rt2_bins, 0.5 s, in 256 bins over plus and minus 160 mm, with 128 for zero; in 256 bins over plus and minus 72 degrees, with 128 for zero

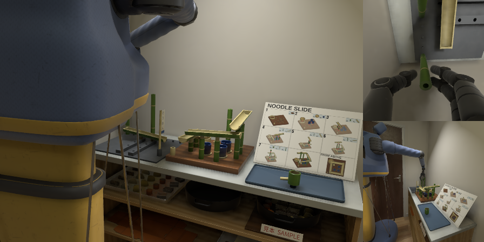R 901 198 977, 0 15 -99, -96 28 4, 30, tips 0 -27 177, 15 25 178, -15 25 178. Base. Camera -751 -500 1341, 94 22 -24, 23 -97 3

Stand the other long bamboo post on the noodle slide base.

0 128 128 128 128 128 128 232 128 135 128 128 120 128 128 122 128 128 128 128
